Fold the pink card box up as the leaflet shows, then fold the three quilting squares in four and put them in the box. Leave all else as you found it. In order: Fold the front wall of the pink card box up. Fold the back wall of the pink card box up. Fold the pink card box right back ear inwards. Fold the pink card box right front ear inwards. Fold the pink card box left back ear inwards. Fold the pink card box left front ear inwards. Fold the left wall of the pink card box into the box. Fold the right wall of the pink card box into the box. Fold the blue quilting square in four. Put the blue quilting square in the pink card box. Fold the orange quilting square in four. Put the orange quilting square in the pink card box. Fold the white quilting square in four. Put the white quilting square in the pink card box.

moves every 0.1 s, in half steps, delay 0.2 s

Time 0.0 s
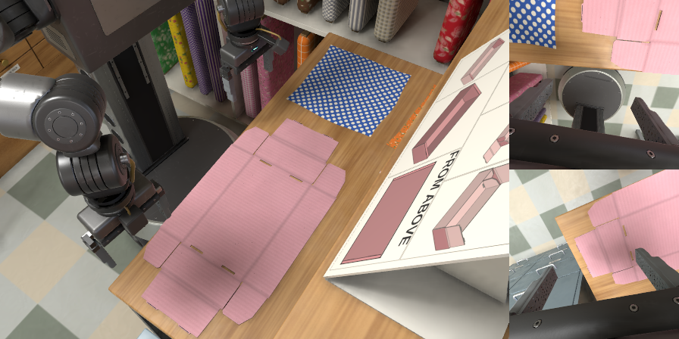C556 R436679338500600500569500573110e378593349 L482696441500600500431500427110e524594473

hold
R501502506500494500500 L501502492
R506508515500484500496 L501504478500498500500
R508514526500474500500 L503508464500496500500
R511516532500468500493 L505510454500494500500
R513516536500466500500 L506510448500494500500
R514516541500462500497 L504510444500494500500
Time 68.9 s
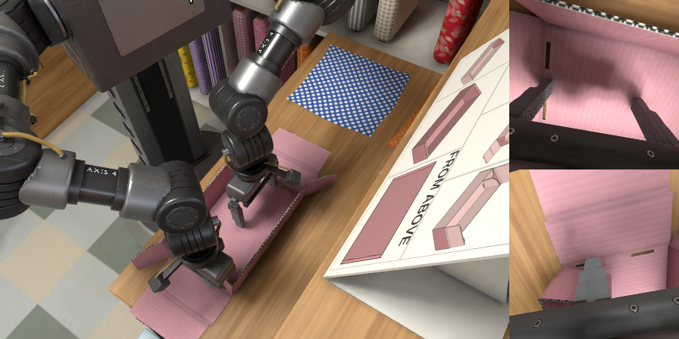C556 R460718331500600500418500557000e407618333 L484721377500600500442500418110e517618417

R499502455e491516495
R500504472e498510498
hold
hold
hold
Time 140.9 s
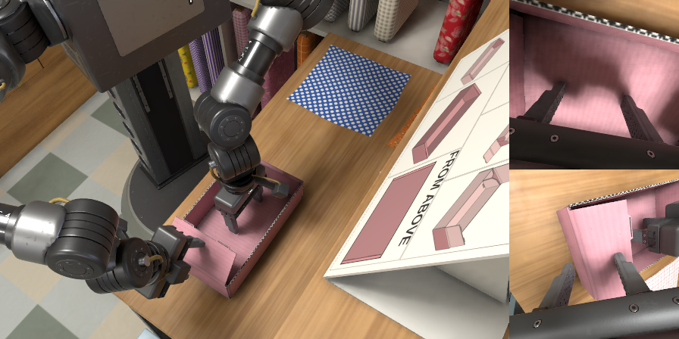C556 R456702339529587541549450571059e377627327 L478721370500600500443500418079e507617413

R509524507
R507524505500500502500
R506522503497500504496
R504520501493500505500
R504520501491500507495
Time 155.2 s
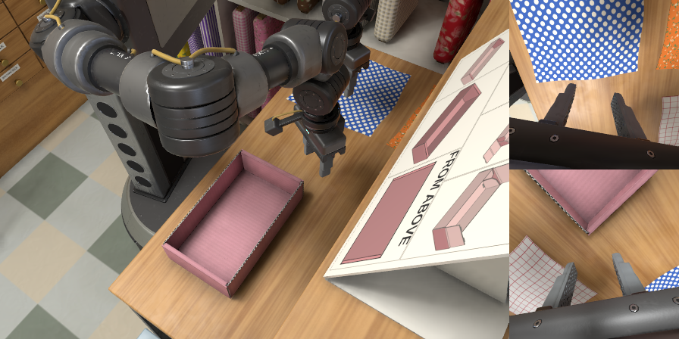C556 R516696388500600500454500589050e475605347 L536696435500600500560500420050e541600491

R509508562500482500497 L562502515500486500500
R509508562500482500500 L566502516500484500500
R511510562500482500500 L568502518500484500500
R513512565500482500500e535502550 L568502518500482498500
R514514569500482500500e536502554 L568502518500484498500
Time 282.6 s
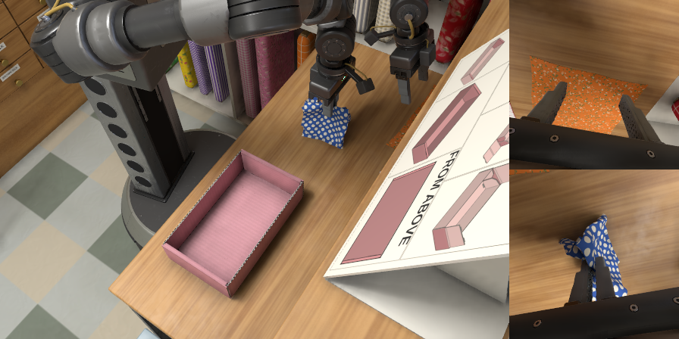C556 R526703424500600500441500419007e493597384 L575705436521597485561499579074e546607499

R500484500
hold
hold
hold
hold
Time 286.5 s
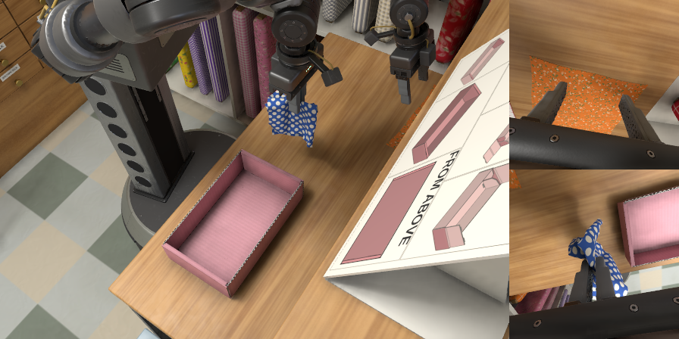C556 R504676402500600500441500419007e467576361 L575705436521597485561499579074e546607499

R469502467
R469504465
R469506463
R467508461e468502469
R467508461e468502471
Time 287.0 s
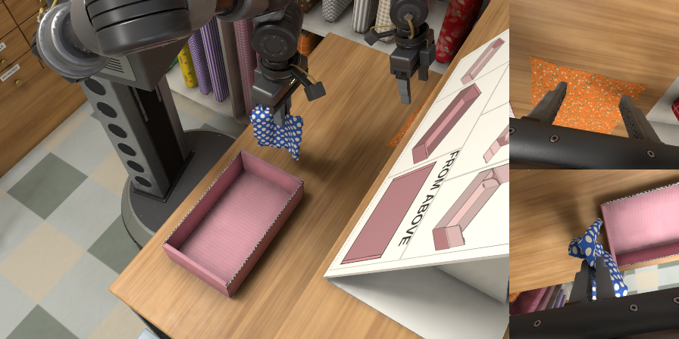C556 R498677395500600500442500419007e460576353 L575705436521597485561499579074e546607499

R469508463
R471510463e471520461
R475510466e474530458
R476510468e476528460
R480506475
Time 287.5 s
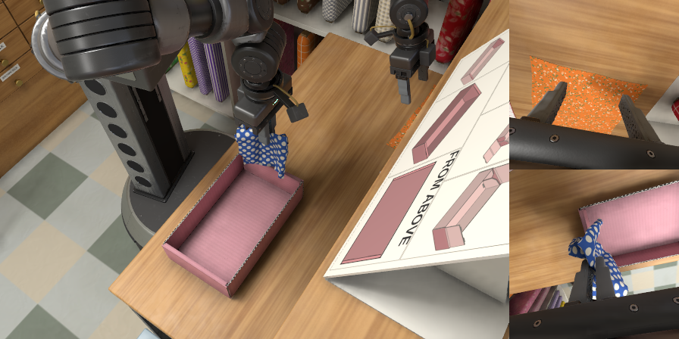C556 R490679386500600500442500419007e453580344 L575705436521597485561499579074e546607499

R483504479
R490502488
hold
R500500500
hold
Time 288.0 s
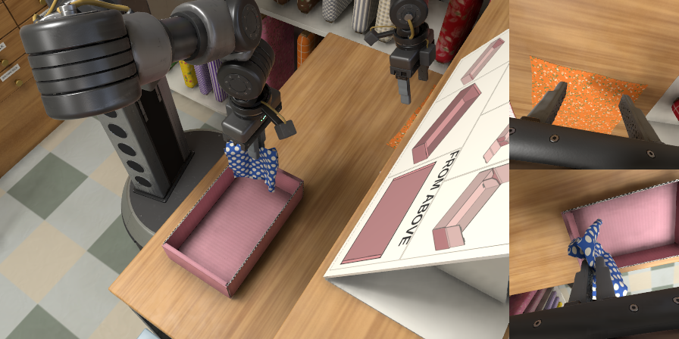C556 R486680380500600500442500419007e449582340 L575705436521597485561499579074e546607499

hold
hold
hold
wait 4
R498514498
R499528494502500498500
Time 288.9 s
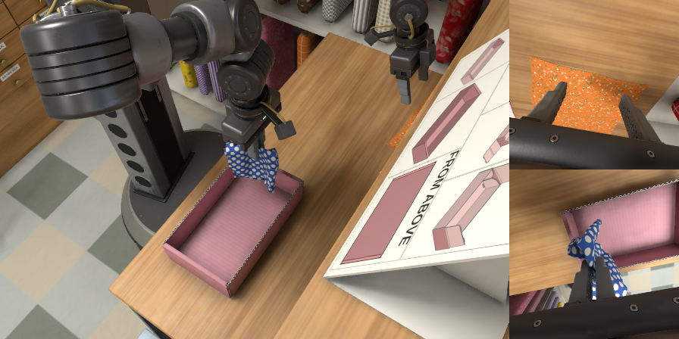C556 R487680380500600500441500419007e449582340 L575705436521597485561499579074e546607499

R498542490e508544475
R500546488504500499500e507556469
R498550488502500498500e508556471
R498550490503500496500e504548474
R496546489503500496500e499540478
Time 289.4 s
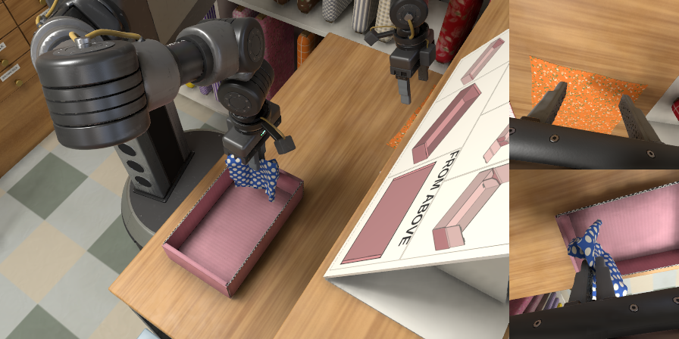C556 R486690378501600502441502419007e451592335 L575705436521597485561499579074e546607499

R494542489505500497500e491536476
R492536485505500497500e485536476
R492530485505500495500e476542470
R489526482505500495500e467550465
R487524482507500495500
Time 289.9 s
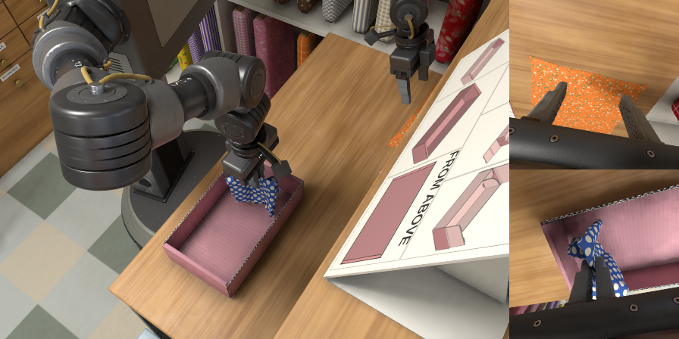C556 R485700375504600506442507419007e449601329 L575705436521597485561499579074e546607499

R483524477507500495500
R483522477507500495500
R481522477507500495500
R481522477507500495500
R482520475507500495500e445538476
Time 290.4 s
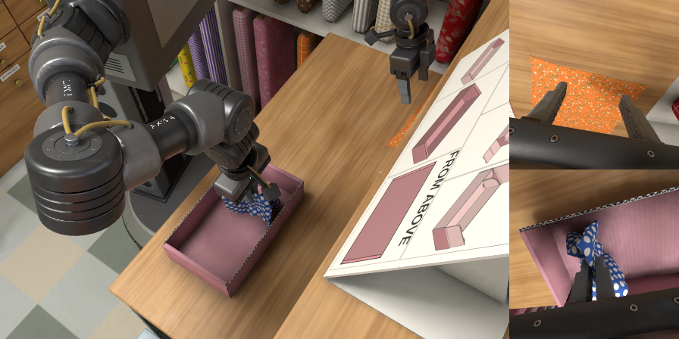C556 R481706369508599512442514420007e438611322 L575705436521597485561499579074e546607499

R483520475507500495500e443544475
R482520475507500495500e442542479
R482520475507500495500
R482518475507500495500
R482518475507500495500
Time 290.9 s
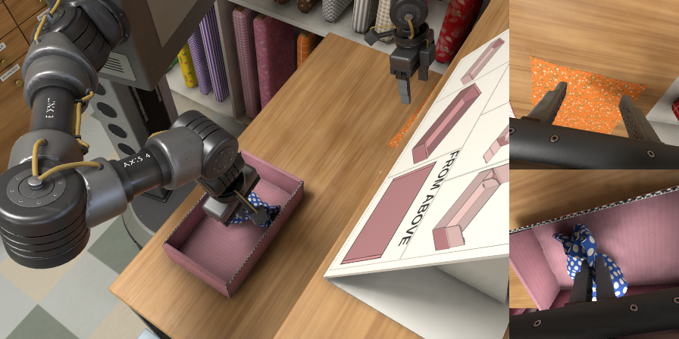C556 R476710363512598517443521421007e425620317 L575705436521597485561499579074e546607499

R482516475505500497500
R482514475505500497500
R483512477505500497500
R483512477507500497500
R483512477505500497500
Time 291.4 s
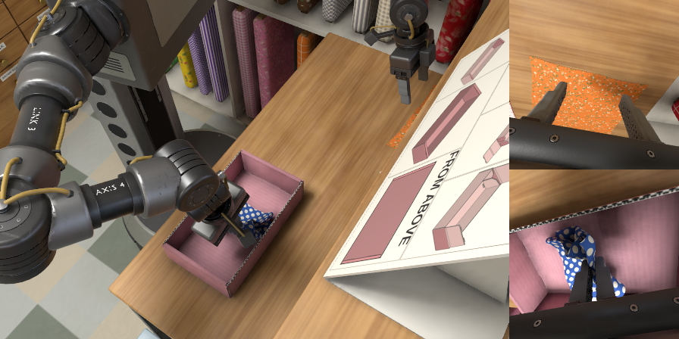C556 R472714357515596522444526422007e413625315 L575705436521597485561499579074e546607499

R483512477505500495500
R483512477505500495500
R483512477505500497500
R485510480505500497500
R487508482
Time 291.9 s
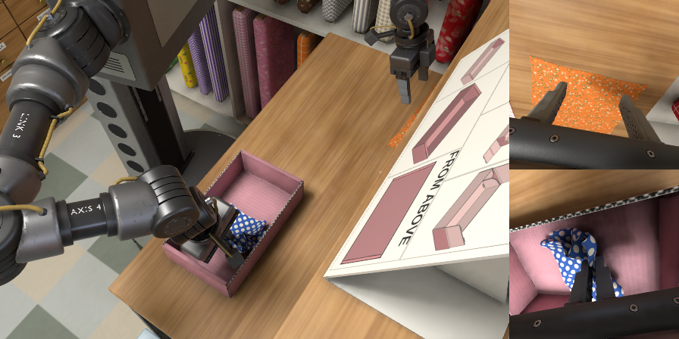C556 R468717352518595525445531423007e402629315 L575705436521597485561499579074e546607499

R490506486502500498500
R492506489502500498500
R495504493
hold
hold
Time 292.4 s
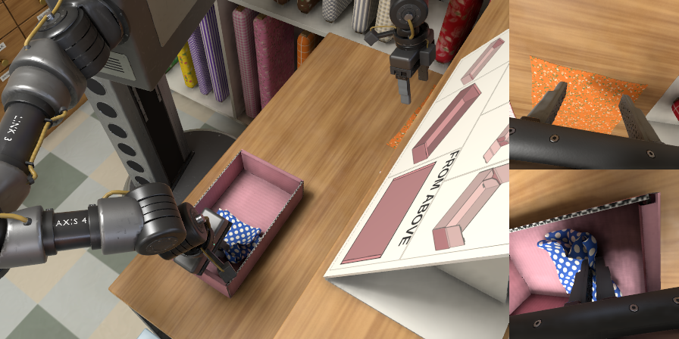C556 R466719349520594528445534423007e397631315 L575705436521597485561499579074e546607499

R500498500
hold
R500498500500500500505
hold
R500498500500500500510
R500496500
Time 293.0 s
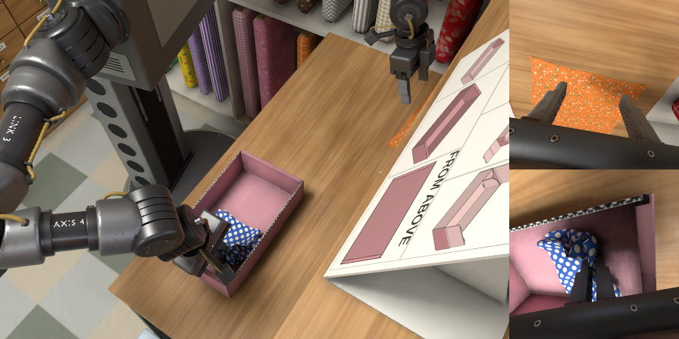C556 R466718349520594528445534423017e397631315 L575705436521597485561499579074e546607499

R500496500500500500505
R500496500
R500496500
R500494500498500502500
R498496498493500505500
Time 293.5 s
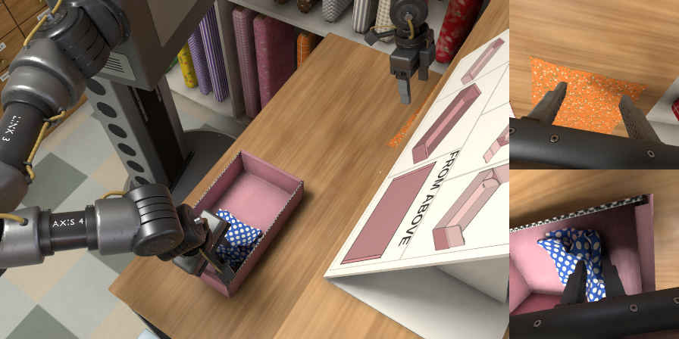C556 R466717349520594528445534423022e396631315 L575705436521597485561499579074e546607499

R497496495489500508500
R495496493486500510500
R495494493484500512500
R495494493484500512500
R493494493484500512500
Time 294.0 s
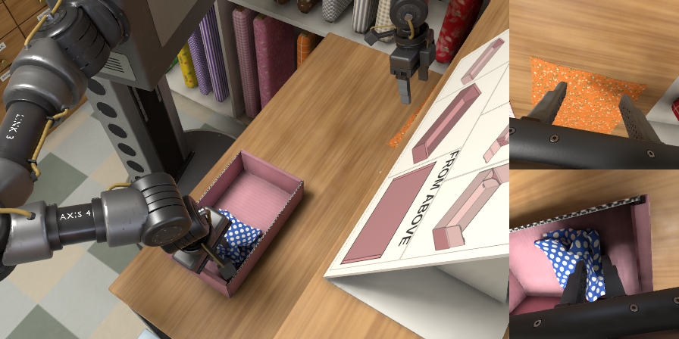C556 R465717348514597519444524421022e402629315 L575705436521597485561499579074e546607499

R493492493486500510500
R495490493487500508500
R495488493489500506500
R497486493491500507500
R495482493491500507500
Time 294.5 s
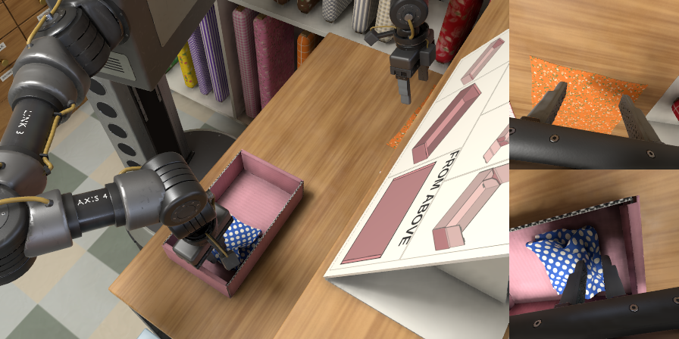C556 R464714346506600507442509419022e409625315 L575705436521597485561499579074e546607499

R497482495493500507500
R498478498493500505500
R498472502495500505500
R499466506495500503500
R499462510
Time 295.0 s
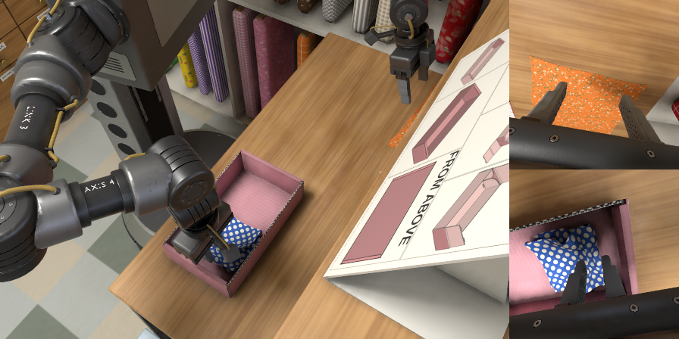C556 R463710345502600502442503419022e412622315 L575705436521597485561499579074e546607499

R500462512498500502503
R500462514498500502500e509470505
R502466516498500502506e513468506
R503470521500502502500e515470506
R502474527500504502506e519472507
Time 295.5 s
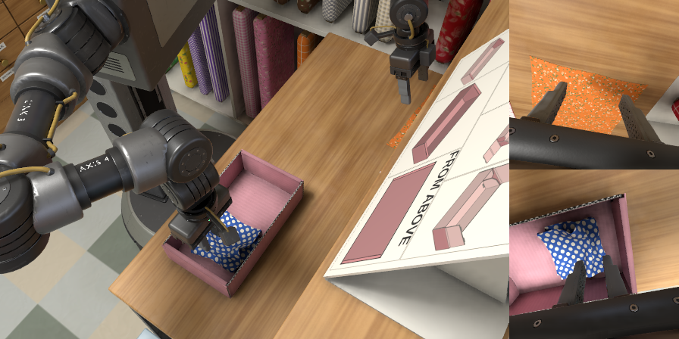C556 R463701348500600500442500419028e414616316 L575705436521597485561499579074e546607499

R504476529500506500500e521464511
R503478533500506500507e523462511
R505480533500506500500e525466512
R503482531500506500504
R504486525500506500500
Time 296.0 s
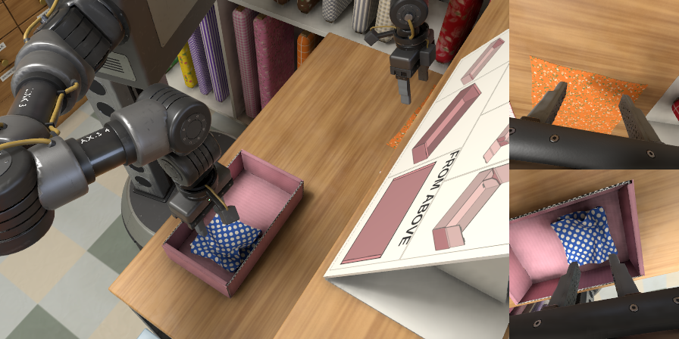C556 R464695355500600500438500421041e419608318 L575705436521597485561499579074e546607499

R503490519
hold
R499498504
hold
hold
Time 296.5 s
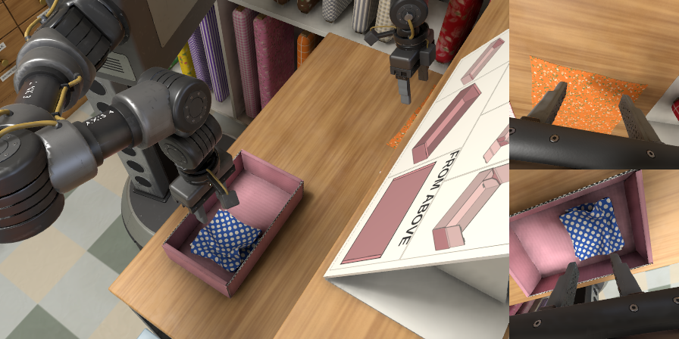C556 R465693359500600500436500423045e422605320 L575705436521597485561499579074e546607499

L505510491500500500503
L511520483500502500504
L514530474
L514534472500504500500e500540472
L515534470e499544467
L514534472500502498500
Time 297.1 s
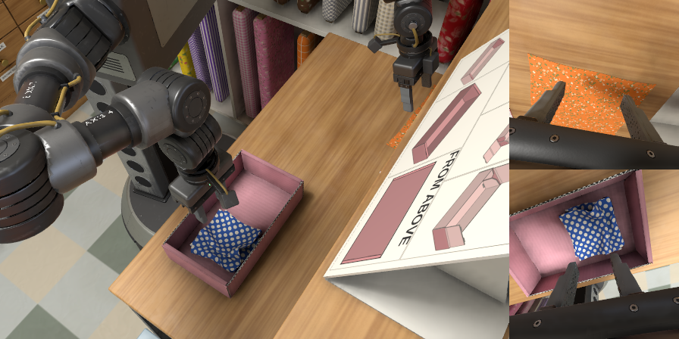C556 R465693358500600500436500423045e422605320 L578710431521597485562499578078e546612494

L514532474500502498500
L511530477500502498503e496538475
L511524483e498536484
L508520489e500530490
L507518493500502500500e498524488
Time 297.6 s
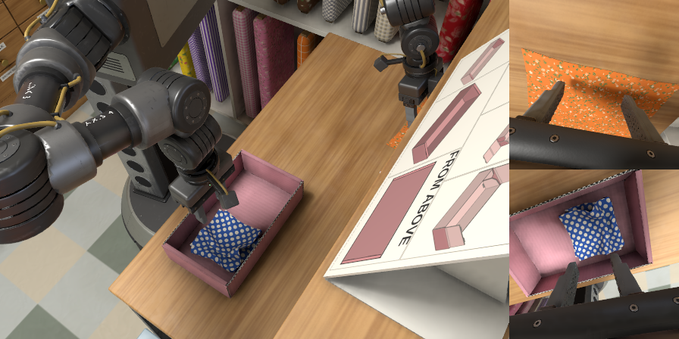C556 R464693358500600500436500423045e422605320 L581717426521597485563498577081e545621488

L505516493
L505514493
R500500500 L505512495
L503510494
L503510496
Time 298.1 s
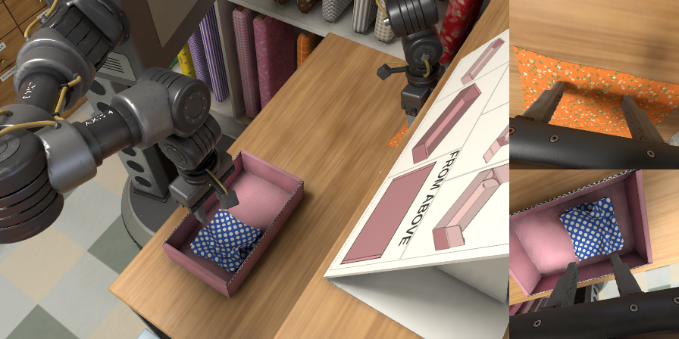C556 R465693358500600500436500423045e422605320 L582721424521597485564498577081e544626486

hold
hold
hold
R506500503500506500500 L491508505502500500500
R507500505500510500500 L482508509
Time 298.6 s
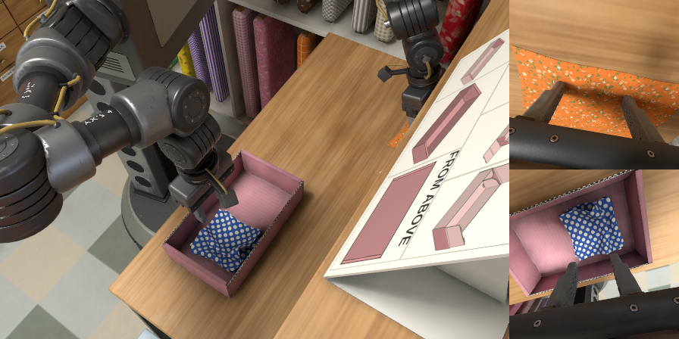C556 R464693359500600500436500423045e422605320 L582721424521597484564499577080e544626485

R511500508500514500500 L474508514504500503500
R511500510500516500500 L469508518
R510500512500518500500 L465508519506500503500
R510500512500518500500 L463508521506500503500
R512500512500518500500 L461508520506500503500
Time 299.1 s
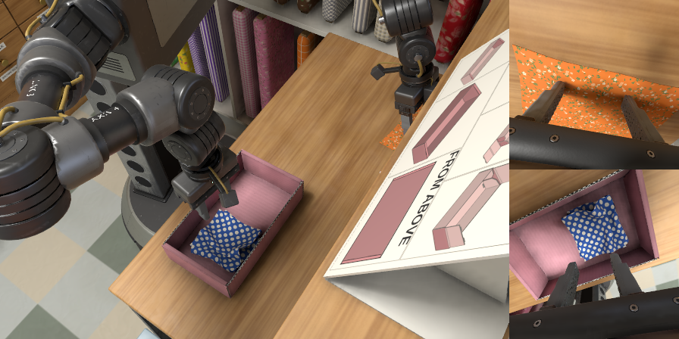C556 R466693360500600500428500431045e426605320 L577721426519597485564499577080e546624489

R512500512502518500500 L460508522505500505500
R514500512502520500500 L458508522505500505500
R512500512500522500500 L460508524505500505500
R514498512500522500500 L456508522506500503500
R514498514500522500500 L458508522505500505500
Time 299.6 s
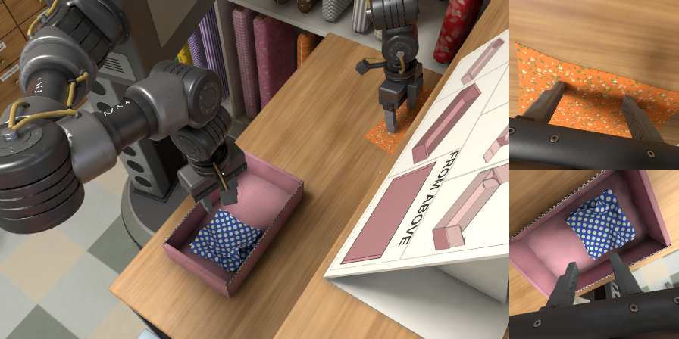C556 R470693364500600500417500445045e430604322 L567721431516598487563500577081e547622492

R514500514500522500500 L456508522507500505500
R514502514500522500500 L460508522
R516500515500524500500e525488512 L458508522505500505500
R516500515500524500500 L458508522505500505500
R516498515500524500500 L456508524507500505500
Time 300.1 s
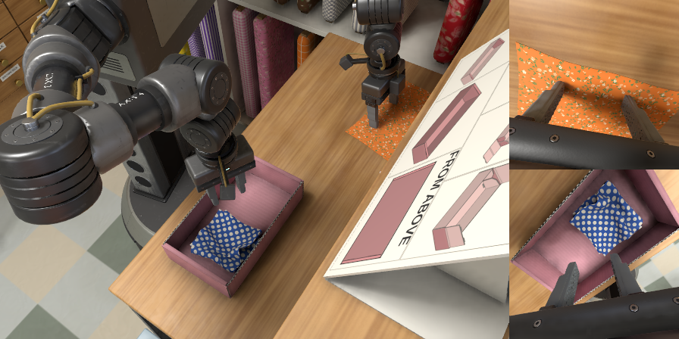C556 R473693367500600500408500460045e436602324 L558721435513599490563500578081e548621495

R514500516500524500500 L456508524507500505500
R516500515500526500500 L456508526507500505500
R516500517500526500500 L456508526507500505500
R518500517500526500500 L456508526507500505500e498496498
R516500517500526500500 L454508523505500507500e498496498
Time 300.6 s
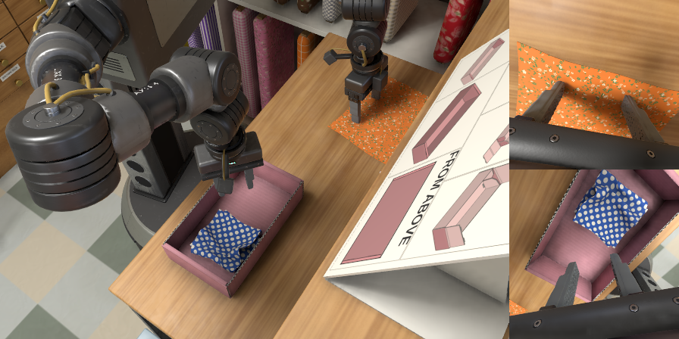C556 R476693370500600500402500480045e441600326 L548721440509599493563500578081e549620497

R516500515500526500500 L455508519505500507500
R516500515500524500500 L455508517505500505500
R516500515500524500500 L457508514505500505497
R516500515500524500500 L458508512505500505490
R514500514500526500500 L458508510505500505500
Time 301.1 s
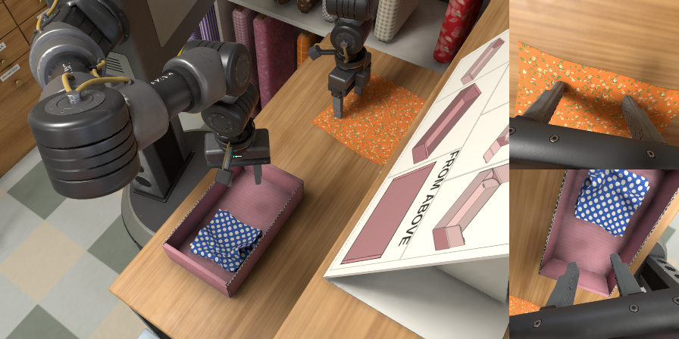C556 R480693374500600500400500503045e447599329 L537722444504600497562500578073e548619497

R514500516500524500500 L457508506503500505510
R514500514500524500500e518490515 L457508502504498503500
R516500515500522500500 L456508497504498503500
R514500512500524500500 L456508495504498503500
R514500514500522500500 L457508491
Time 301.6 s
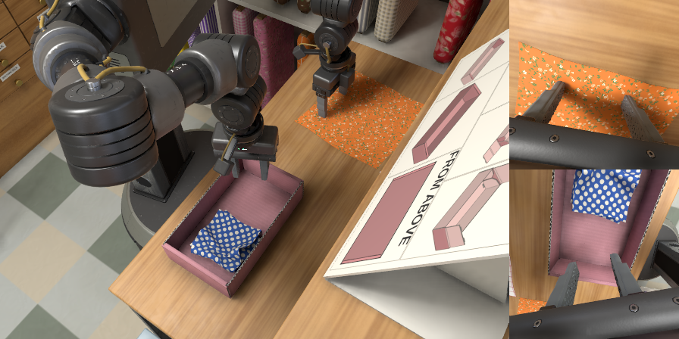C556 R484693378500600500403500523045e452598332 L528722445501600499561500579080e547620494

R512500512500522500500 L459508490502498502500
R512500512500520500500 L461508488
R512500512502520500500 L464508486502498500500
R512500512502518500500 L462508482
R512500512500518500500 L463508478502498500500
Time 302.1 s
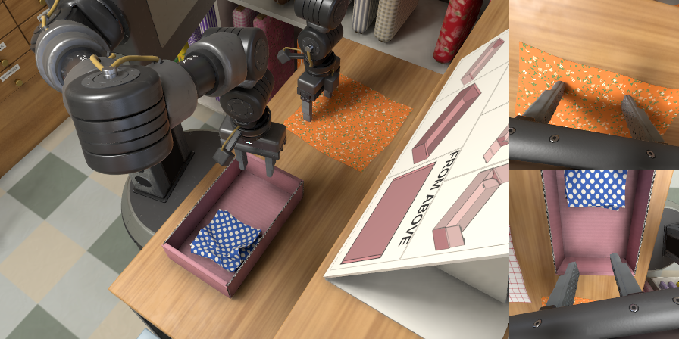C556 R487693380500600500408500538045e456597335 L520722442501600500560500580080e545621488

R511500510500518500500 L463508478
R511500510500516500500 L465508479500498500500
R509500509500516500500 L465508479500498500500
R509500509500514500500 L467508479
R509500507500512500500 L469508479
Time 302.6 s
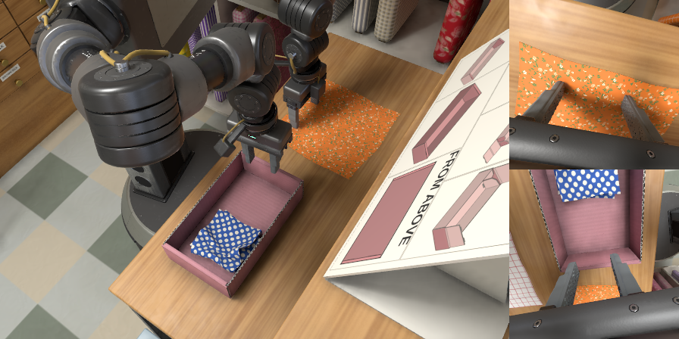C556 R489693383500600500414500551045e459597337 L512722437500600500559500581080e541622481

R507500505500510500500 L474508482
R505500505500510500500 L478508485500498500500e483500475
L485508492e490502484
Le497502493
R502500500
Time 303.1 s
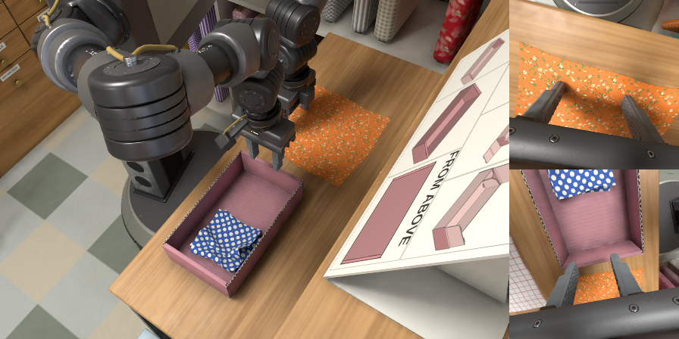C556 R490693385500600500419500558045e461597338 L506722433500600500558500582080e538622476

hold
hold
hold
R502502500 L500502500
R504502503 L500494500
R505502505 L502486500
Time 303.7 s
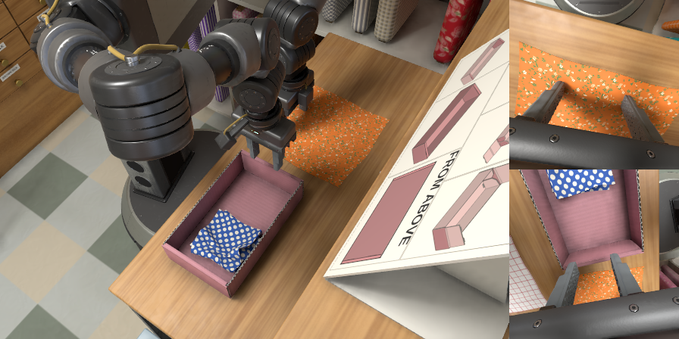C556 R491693385500600500419500558045e461597338 L506722433500600500558500582080e538622475

R505500507 L502480502500498500500
R503500509500502500500 L502478502
R505502509 L502480502500498500500
R505502507 L506486501500496500500
R507502507 L506490501500494500500
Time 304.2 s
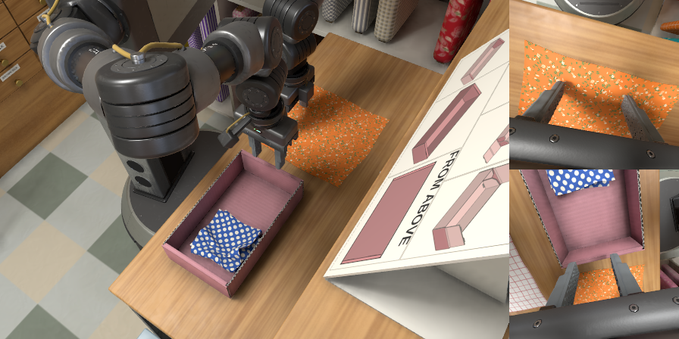C556 R492693386500600500419500559045e463597339 L506717433500600500557500582080e538619477

R507502507 L508492501500490500500
R507502509 L510492503500486500497
R507502509 L513492506500482500500
R507502509 L515492506500480500500
R507504509500502500500 L518492505500478500500
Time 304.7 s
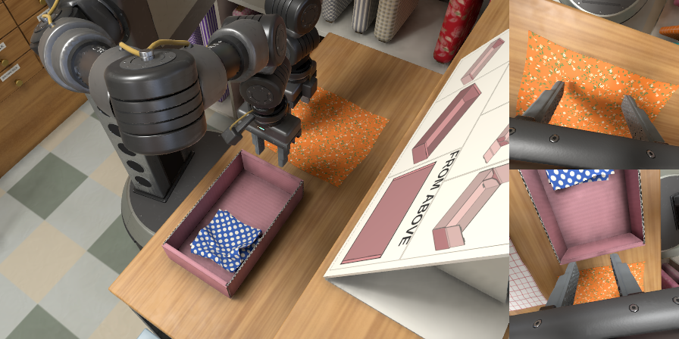C556 R494694388500600500419500559045e465598341 L509715434500600500548500588077e539618479

R507504509 L518494505500476500495
R507504509e509496509 L519494507500472500500
R507502509 L519494507500470500500
R508504511 L523494508500468500500
R508506511 L523494508500466500495
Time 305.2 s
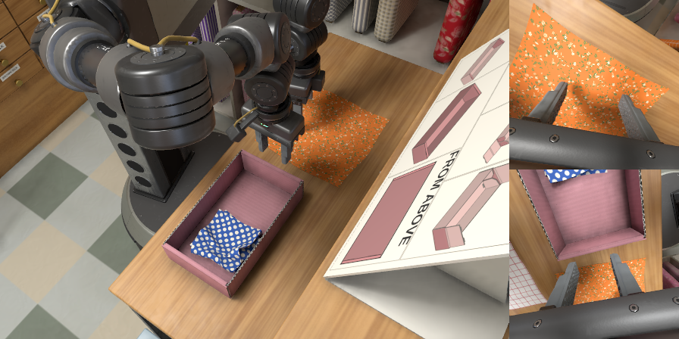C556 R495695390500600500420500560045e467597343 L513714435500600500527500596072e541617482

R510508512 L525494510500464500500
R510510512 L525494510500464500497
R512510514500502498500 L527494510500464500500
R512512516 L525496510500462500497
R512514516 L525496508500462500500e508494517
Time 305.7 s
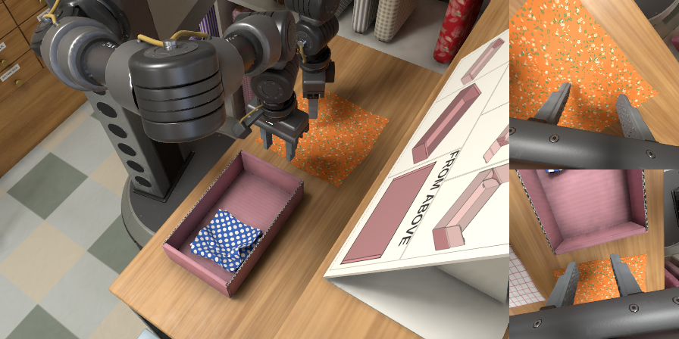C556 R498697393500600500420500560045e471599346 L519712437500600500501500600064e544618487

R512516516 L527496508500462500497e508496517
R512516516 L527496508500462500500
R514516516 L525496510500460500497
R513518518 L525496510500460500500
R514518516 L525496510500462500497
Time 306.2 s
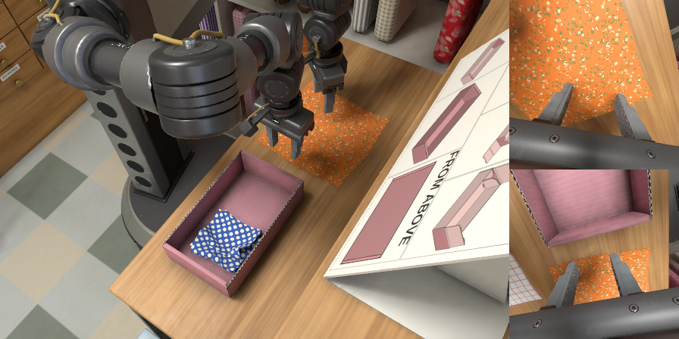C556 R501700397500600500420500560045e475602349 L525711439500600500469500595055e546618491

R514518516 L525496508500464500500e504488515
R512518516500502500500 L525496510500466500500e500476512
R512518516 L523496508500466500500e500480510
R512516514 L521496507500468500495
R512516514 L519498507500470500500
